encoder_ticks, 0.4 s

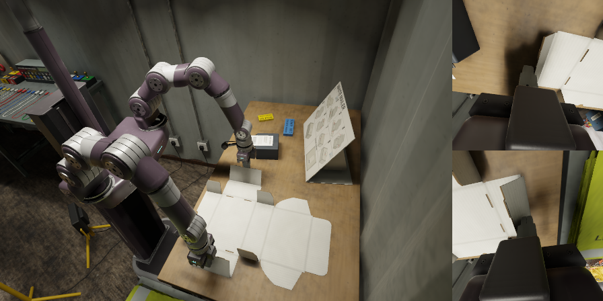R joints 7 45 25 91 -1 19 -6, 458 -238 64, 1 0 -100, -1 -100 0, 0. L joints 4 46 24 88 -1 22 -4, 467 219 64, -1 1 -100, -1 -100 -1, 0. Torso joints 774. Base. Camera 754 -542 928, -33 66 -67, 93 33 -13
2128,2559,2331,3079,2041,2265,1982,0,2093,2574,2325,3047,2035,2297,2007,0,774,0,0,2048

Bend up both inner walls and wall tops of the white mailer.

2065,2607,2339,3047,2049,2243,2037,5,2033,2625,2332,3012,2049,2278,2055,0,774,0,0,2048
